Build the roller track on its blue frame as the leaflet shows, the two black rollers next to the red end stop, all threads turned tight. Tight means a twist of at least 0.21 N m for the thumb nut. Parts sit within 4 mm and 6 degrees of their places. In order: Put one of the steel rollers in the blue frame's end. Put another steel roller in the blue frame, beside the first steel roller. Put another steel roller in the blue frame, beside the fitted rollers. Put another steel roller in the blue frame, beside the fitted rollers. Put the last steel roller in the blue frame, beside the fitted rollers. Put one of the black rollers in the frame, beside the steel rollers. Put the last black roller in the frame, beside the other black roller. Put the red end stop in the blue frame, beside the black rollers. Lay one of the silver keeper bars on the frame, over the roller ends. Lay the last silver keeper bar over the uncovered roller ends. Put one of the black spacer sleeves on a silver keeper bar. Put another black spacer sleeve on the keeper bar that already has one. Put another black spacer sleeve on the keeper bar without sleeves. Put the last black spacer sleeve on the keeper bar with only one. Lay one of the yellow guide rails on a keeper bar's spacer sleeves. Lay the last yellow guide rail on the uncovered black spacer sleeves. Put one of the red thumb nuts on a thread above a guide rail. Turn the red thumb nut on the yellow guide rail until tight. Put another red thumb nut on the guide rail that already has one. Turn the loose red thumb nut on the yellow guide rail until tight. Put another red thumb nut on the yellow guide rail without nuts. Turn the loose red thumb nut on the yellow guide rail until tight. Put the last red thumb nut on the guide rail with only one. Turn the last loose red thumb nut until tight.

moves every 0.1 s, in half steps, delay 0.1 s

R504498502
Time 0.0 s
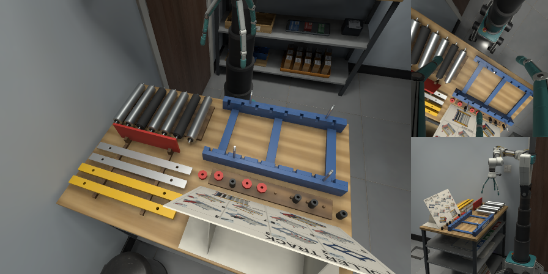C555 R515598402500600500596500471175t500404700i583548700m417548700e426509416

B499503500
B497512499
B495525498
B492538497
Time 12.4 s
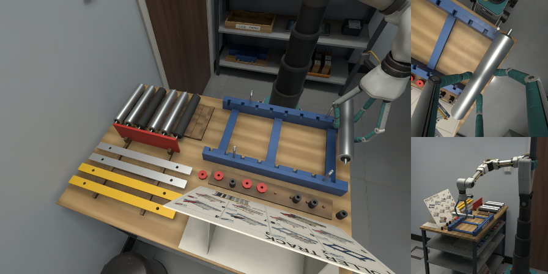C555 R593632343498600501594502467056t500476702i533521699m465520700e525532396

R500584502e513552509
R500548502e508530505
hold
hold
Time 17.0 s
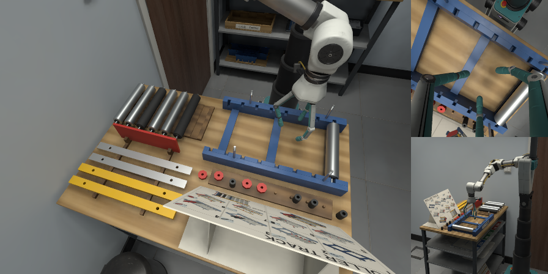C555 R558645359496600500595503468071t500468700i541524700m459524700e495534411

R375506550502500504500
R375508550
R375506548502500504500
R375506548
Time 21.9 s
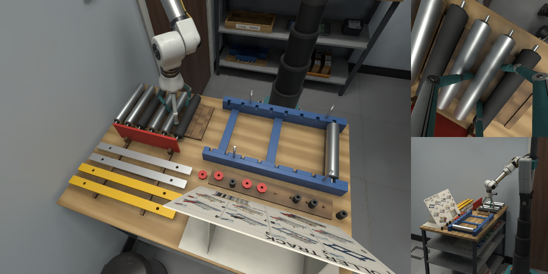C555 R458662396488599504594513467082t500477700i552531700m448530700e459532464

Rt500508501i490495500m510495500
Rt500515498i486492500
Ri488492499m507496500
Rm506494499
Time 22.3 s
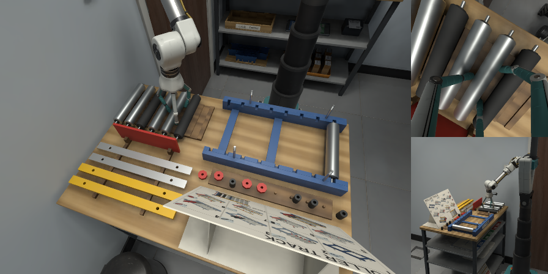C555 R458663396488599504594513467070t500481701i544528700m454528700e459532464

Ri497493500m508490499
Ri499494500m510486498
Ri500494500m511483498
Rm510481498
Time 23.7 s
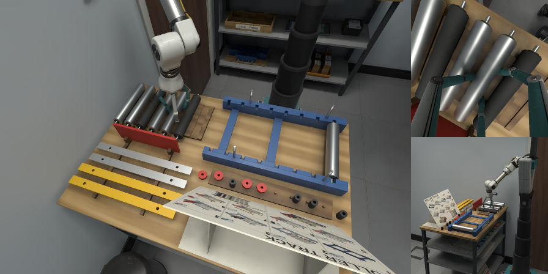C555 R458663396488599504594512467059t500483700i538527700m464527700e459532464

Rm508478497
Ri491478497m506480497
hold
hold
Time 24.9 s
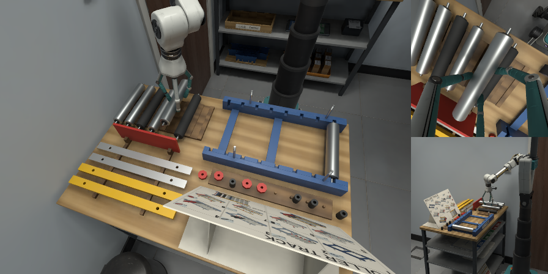C555 R465643393488599503594512467057t500478701i537521700m466522700e457524468

R631474443e523498418
R631480443500500498500e527500416
R631482445e534504413
R631482445e538504413
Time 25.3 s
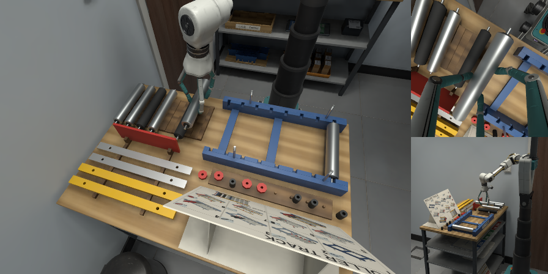C555 R486638383489599504594512467057t500478701i537521700m466522700e461523455

R633482445500500498500
R633482445
R635484447498500498500
R633488449e559512415
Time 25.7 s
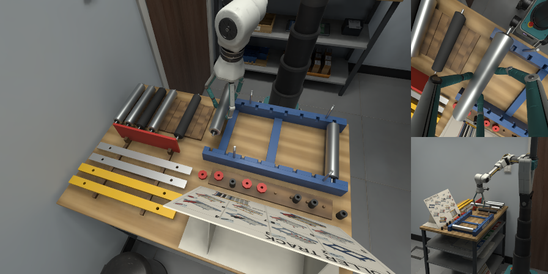C555 R509636373490599504594511467057t500478701i537521700m466522700e468525439

R635490451498500498500e565510415
R635492451e574510414
R636494453e577516420
R638494454498500498500e583516423
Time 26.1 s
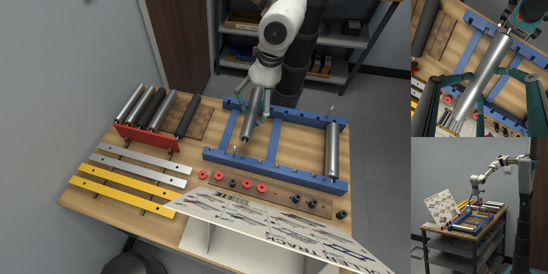C555 R532634364491600503594510467057t500478701i537521700m466522700e480526423

R638494456e589518427
R636494455e594516430
R636496455498500498500e600518434
R632506457e603522441
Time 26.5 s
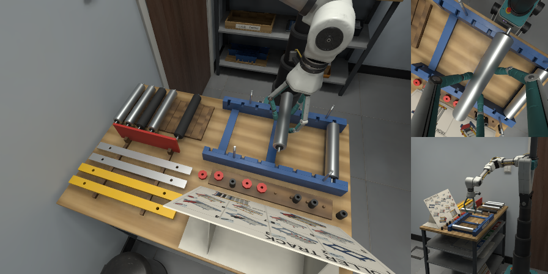C555 R555634356492600503594509467057t500478701i537521700m466522700e496529410

R620532460e602538453
R601558467498498498500e593548466
R568574480e570554482
R535570489e545548494
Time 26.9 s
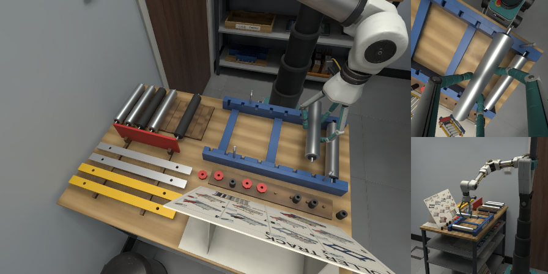C555 R576639349492600503594508467057t500478701i537521700m466522700e514535400

R512546499e518532502
R502520502e504512502
hold
hold
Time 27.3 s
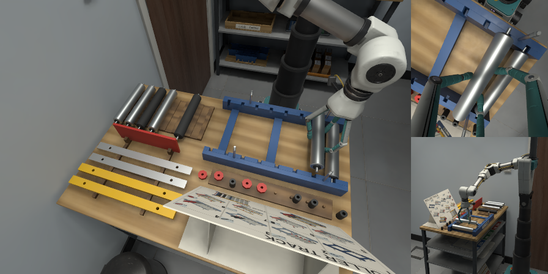C555 R580649348493600503594508467057t500478701i537521700m466522700e520541400

hold
R508514499500504500500
R512532497500506500500
R512544497500506500500
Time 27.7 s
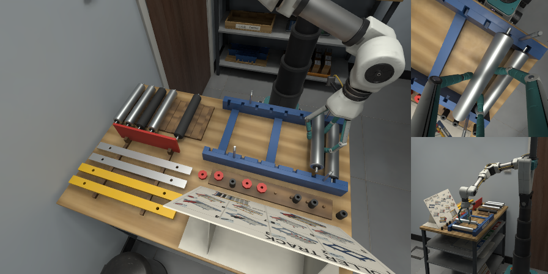C555 R580650348493600502594507467057t500478701i537521700m466522700e520541400

R508542499
R504534500
R502526502
R502514502
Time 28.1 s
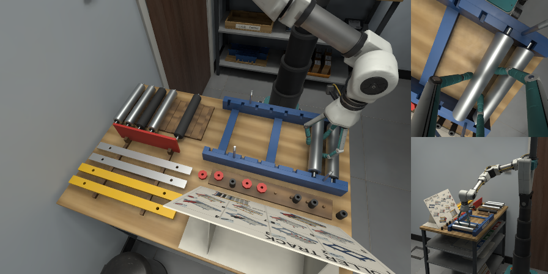C555 R582658347493600503593507465057t500478701i537521700m466522700e524547400

hold
R502498502
hold
hold
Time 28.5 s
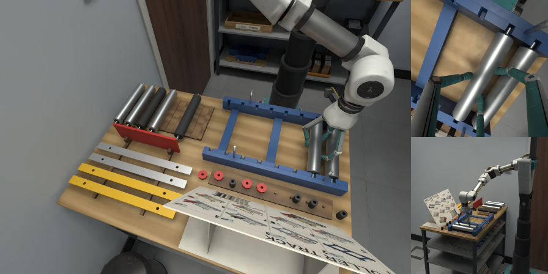C555 R582660347493600503593507465057t500478701i537520700m466522700e524548401

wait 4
Rt500489499i510506500m490505500
Rt500490499i515509500m485509500
Rt500490499i517510500m484510500
R502500502t500493499i506505499m494504499
R502500502t500498500i497501499m505497500
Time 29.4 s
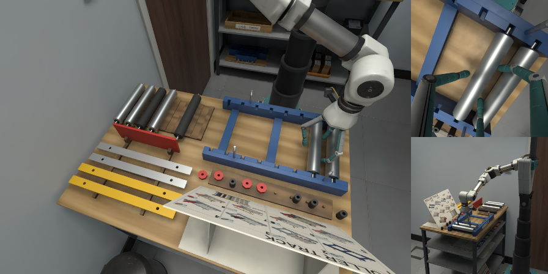C555 R581659347493600503593507465083t500468700i549527700m453530700e524548400

Rt500501501i488497499m513493500
R504500502i482495499m510494500
Ri485494500m503498500
R502500502t500501500i499498501m497500500
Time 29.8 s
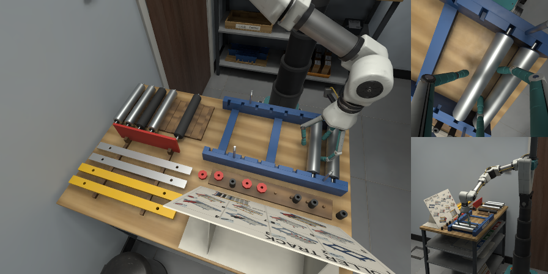C555 R582660347493600503593507465070t500466701i539524699m462525700e524548401

Rt500501500i509501501m496501500
Ri517503501m498501500
Ri510502500
Ri501501500
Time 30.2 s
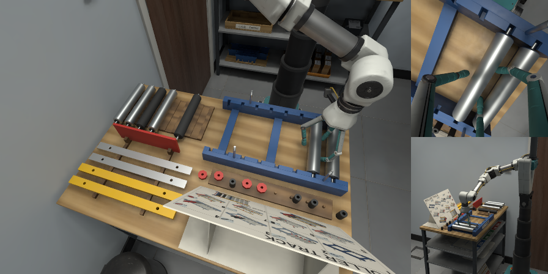C555 R582660347493600503593507465074t500467701i543524700m459525699e524548401

R502494500i495500500
R504476500
R504454500
R494424505500500502500e472452494
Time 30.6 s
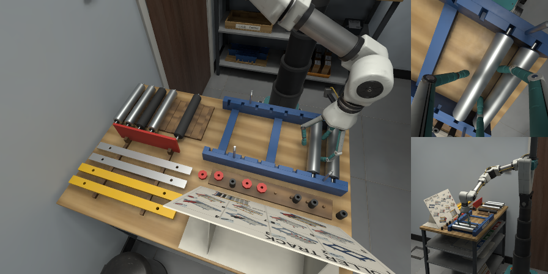C555 R582659347493600503593507465074t500468701i544525700m459526699e524548401

R475406512t500502499i499500499m499499500e452436498
R437422527t500503499
R404456540502500502500m499499500
R379488550m499500500
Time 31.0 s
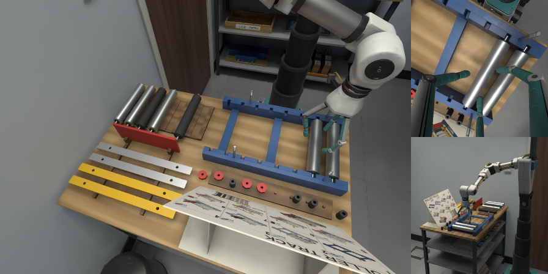C555 R578646349493600502593508465072t500469700i542524700m459525699e516539400

R371500553502500504500
R369504555e401482560
R371506553502498504500m499500500
R371506553
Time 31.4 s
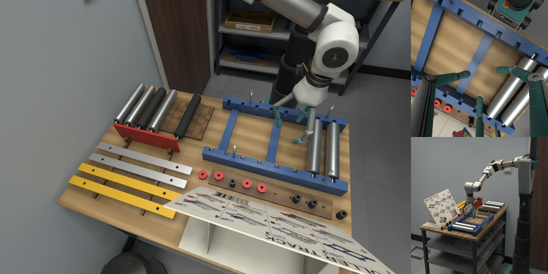C555 R556645357491600502593509465072t500470700i542524699m458525699e498536410

R371506553504498504500
R371506553e421482574
R371506553
R373506553502500502500
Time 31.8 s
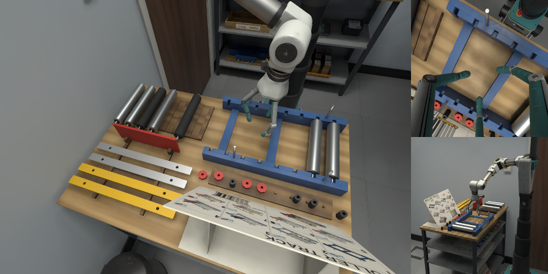C555 R533646366489599504593511466072t500470700i542524699m458524699e482533422

R371506555502500504500
R371506555e441486585
R371506553e447484584
R371506553e453484582
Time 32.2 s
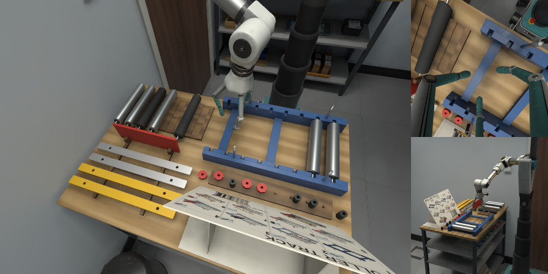C555 R510648375488599504593513466072t500470700i542524699m458524699e471530436

R371506553502500504500
R371506553
R371506553
R371506553502498504500
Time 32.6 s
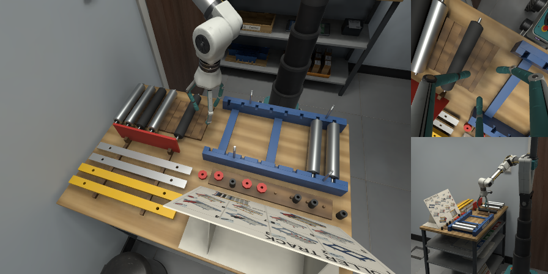C555 R487649384487599505593514466072t500470700i542524699m458524699e463528450

R371504555e476488572
R371504553e480486565
R375504552500500504500
R394504545
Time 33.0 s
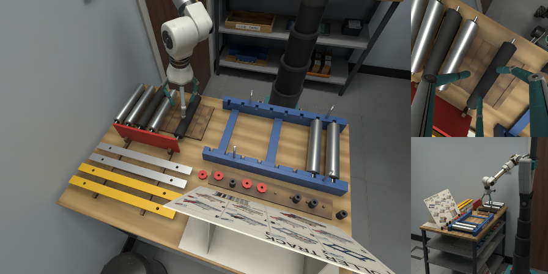C555 R464650393485599505593515467072t500470700i542524699m458524699e458526463

R419502535
R452500522
hold
hold
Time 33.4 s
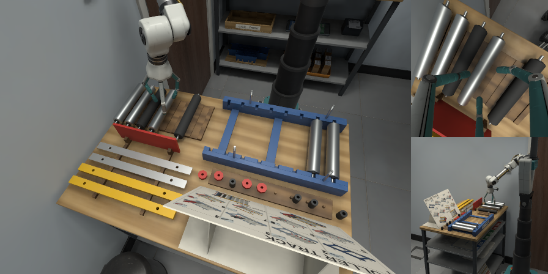C555 R448651399484599505593516467072t500470700i542524699m458524699e457525470

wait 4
R504496500
hold
hold
Rt500505500i510506500m490506500
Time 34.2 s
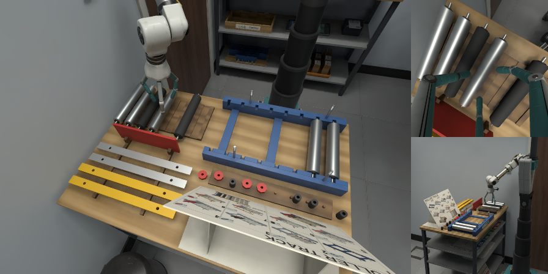C555 R447651400484599505593517467072t500470700i542524699m458524699e457525471

hold
hold
hold
hold
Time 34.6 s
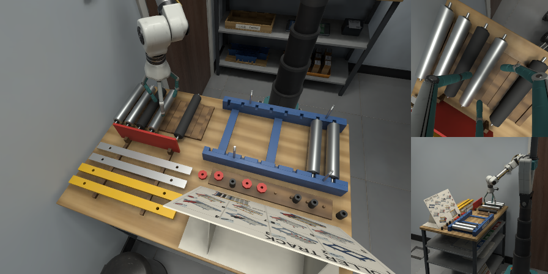C555 R447651399484599505593517467084t500475700i552530699m448530699e457525471

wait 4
R500514502
R498532504502498502500
R496546504e507534487
R496546504
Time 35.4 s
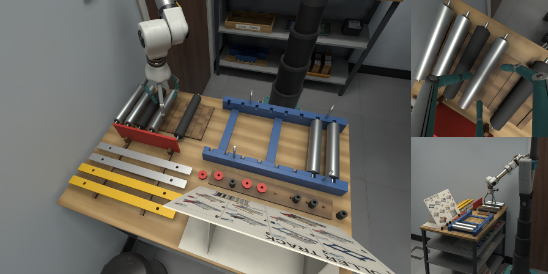C555 R446655400484598506593517468084t500475700i552530699m448530699e457526470

R498538504
R500528504
R500516504
hold
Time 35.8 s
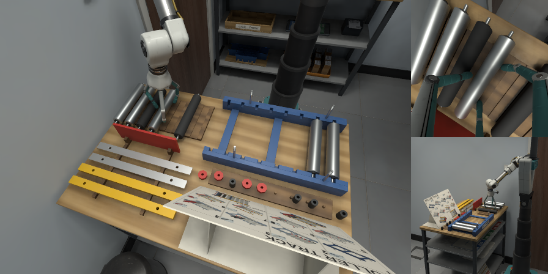C555 R446662400483598506593518468084t500475700i552530699m448530699e458531468

hold
Rt500498500
hold
Ri491494500m510494500
Rt500513499
Rt500514498i492495500
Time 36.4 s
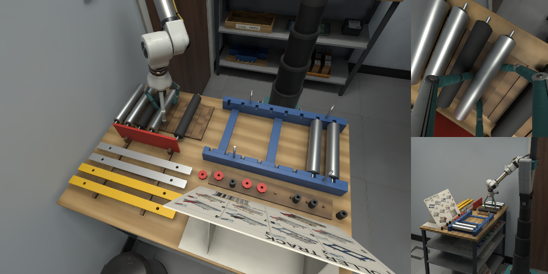C555 R445662400483598506593518468080t500477699i550529699m450529700e458532467

Ri491493500m507494500
Ri488489499m509491499
Rt500508498i487485499m510487499
Ri488483498m510485499
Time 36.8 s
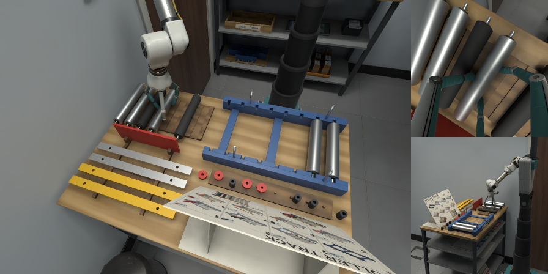C555 R445662400483598506593518468067t500482700i542528700m457528700e458532467

Ri492482498m508483499
Ri496482498m505483499
R500496502
hold
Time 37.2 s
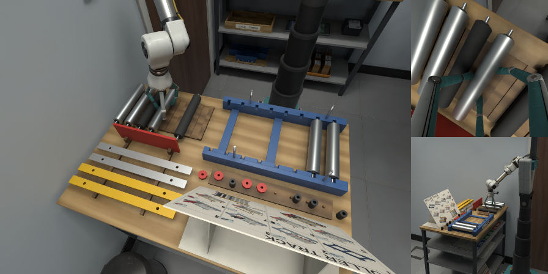C555 R446662400483598506593518468063t500478701i539523699m460523700e458532467

hold
Rt500518495i495499500m505498499
Rt500519494i492499500m508497499
Ri489497501m511495499
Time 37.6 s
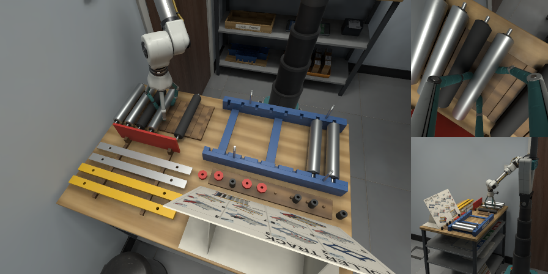C555 R446662400483598506593518468063t500478701i540523699m460523700e458532467

Rt500515496i488489500m512487499
Rt500515496i489481498m512480498
Ri491478497m511477497
Ri494480497m509478497
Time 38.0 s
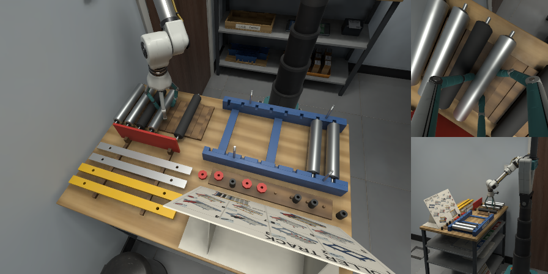C555 R445662400483598506593518468057t500482700i534527701m465526700e458532467

hold
hold
R500476502
R504456500
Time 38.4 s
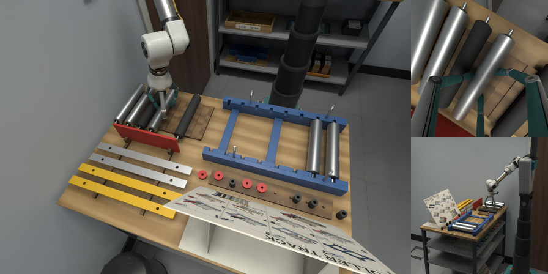C555 R446662400483598506593518468057t500479701i535523700m466523700e458532467

R525436490
R554430479498500498500
R585432463498500496500
R606442455498500496500e505488468
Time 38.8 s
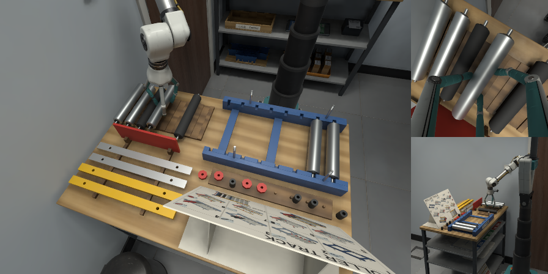C555 R449654399483598505593517468057t500477701i535522700m466522700e457529470

R621452450498500496500e508488457
R623456446498500496500e513494443
R623458448499500494500e515496441
R623458446e517496439
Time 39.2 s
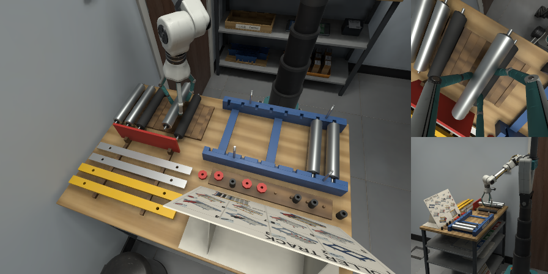C555 R467646390486599504593515468057t500477701i535522700m466522700e458527464

R623460448499500494500e519496439
R623460448e524498434
R623462448498500496500e528498430
R625466450498500496500e532498426
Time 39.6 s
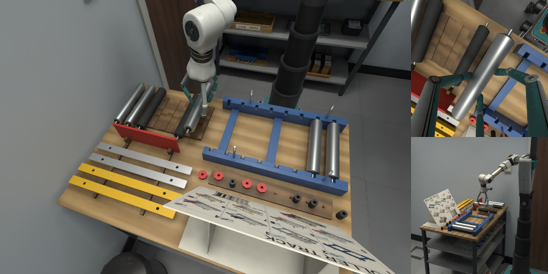C555 R488640381489599504594512468057t500477701i535522700m466522700e462526453

R627472451499500494500
R628476453499500494500
R628482455499500494500
R630488455
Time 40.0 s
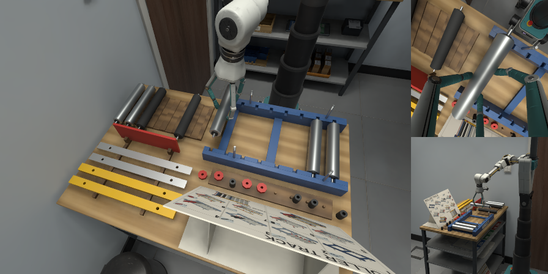C555 R510635372492600503594509467057t500477701i535522700m466522700e468526439

R630492455498500496500e559510421
R630494457498500496500
R630494457496500496500
R630496457497500494500
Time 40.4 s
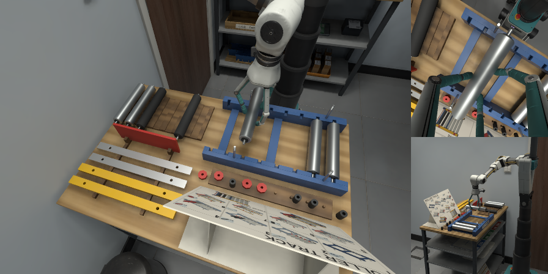C555 R532634364494600503594507467057t500477701i535522700m466521700e479528425

R630500457e576520432
R628508457499500494500e582522435
R614532462498500496500e581534445
R595560470497500494500e572548460
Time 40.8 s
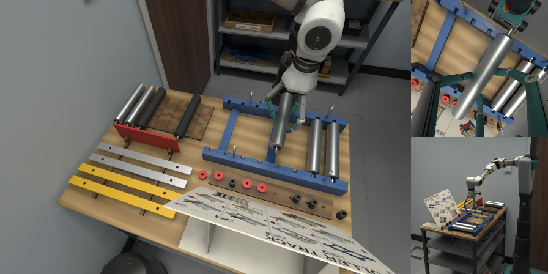C555 R554635357497600502594504467057t500477701i535522700m466521700e492532413

R562574483
R533568491
R512542499
R504518502498500498500
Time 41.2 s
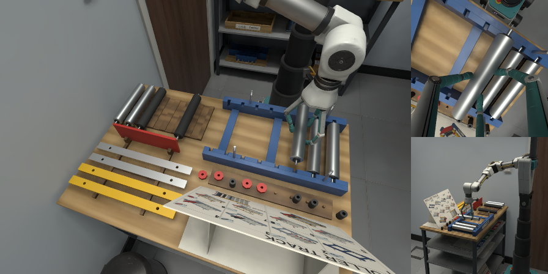C555 R567646352499600501594501467057t500477701i535522700m466521700e503540408

hold
hold
hold
R508514499498500502500
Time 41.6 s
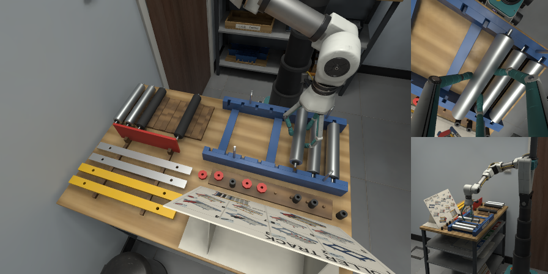C555 R567649352500600500594500467057t500477701i535522700m466521700e503542408

R514532497
R514542499
R508540499
R504532500
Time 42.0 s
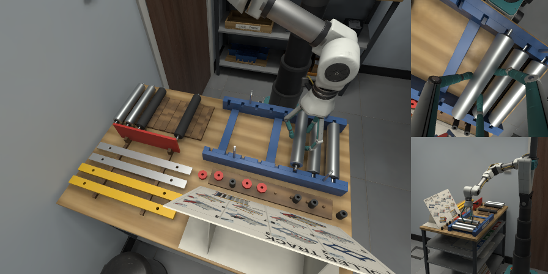C555 R569654352500600500594500467057t500477701i535522700m466521700e505545408

R502524502
R504512502
hold
hold
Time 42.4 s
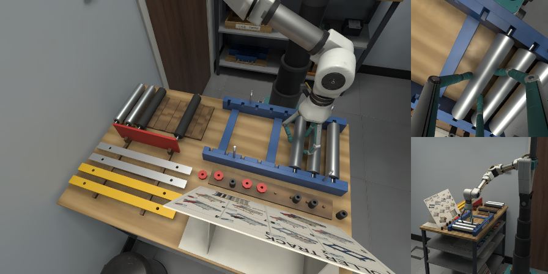C555 R569659352500600500594500467057t500477701i535522700m466521700e507548408

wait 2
Rt500490500i507504500m493504500
Rt500489499i513507500m487507500
Rt500489499i516509500m484510500
R502500502i508505499m492505499
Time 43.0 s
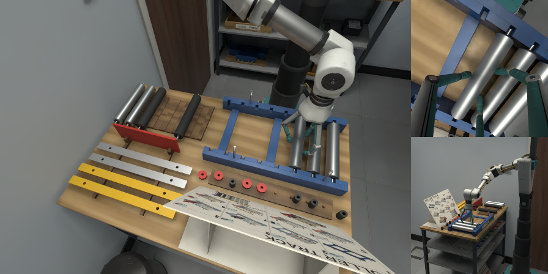C555 R569659352500600499594500467070t500470701i541524700m460524700e507548408

R502498500t500501500i498499500m502499500
R504498500t500504500i490496499m509495499
Ri486494500m513493500
R502500502t500503500i495497500m505497500
